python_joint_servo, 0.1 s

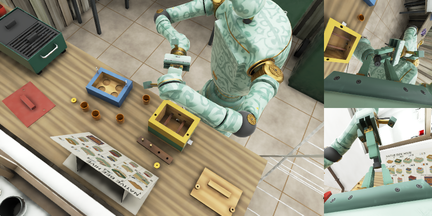R joints 81 17 -70 118 26 -41 69, 488 153 354, 44 90 4, 90 -44 -6, 22. L joints 119 42 -80 77 -88 129 -25, 501 175 383, -32 -55 -77, -38 -67 64, 36. Torso joints 226. Base. Camera 754 658 1175, -19 -43 -88, -95 30 7
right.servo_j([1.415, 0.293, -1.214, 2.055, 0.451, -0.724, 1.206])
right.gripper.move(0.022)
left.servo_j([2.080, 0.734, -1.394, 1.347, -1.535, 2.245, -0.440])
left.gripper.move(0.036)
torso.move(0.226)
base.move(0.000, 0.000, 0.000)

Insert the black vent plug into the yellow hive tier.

right.gripper.move(0.000)
left.servo_j([2.141, 0.715, -1.441, 1.255, -1.572, 2.338, -0.548])
